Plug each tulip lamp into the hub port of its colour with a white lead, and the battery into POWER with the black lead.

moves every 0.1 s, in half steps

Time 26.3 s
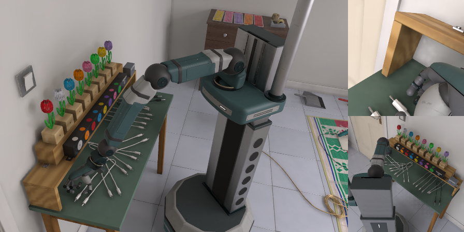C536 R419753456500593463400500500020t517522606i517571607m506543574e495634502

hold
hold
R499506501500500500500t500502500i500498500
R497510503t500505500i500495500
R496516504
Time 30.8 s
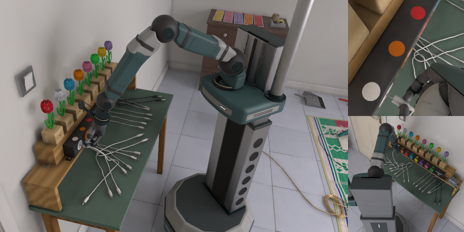C536 R425716487456566439517572567001t518534606i519555608m506545563e500593515

R494500503
R496498501
R494498500
R494498500500502500500t502504498i501495497
R493500501t502505498i501494497
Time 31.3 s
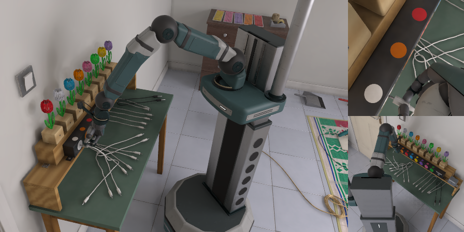C536 R424716487456567440518572567000t518535606i519555608m506545563e499594516

Rt502506497i502493496
Ri502492496
Rt502507497i502491495
Rt502508496
Rt502511495i501488492
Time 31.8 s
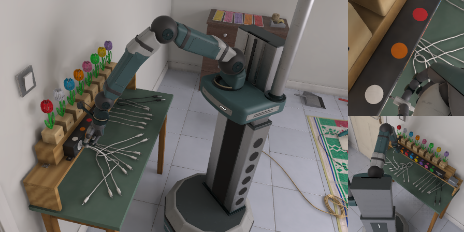C536 R424716487456567440518572567000t518535606i521555609m506545563e499594516

Rt503519489i503480485m500500501
Rt504527481i505474477
R496500498
R492500500t505528480i507474477
R487500501m500500499
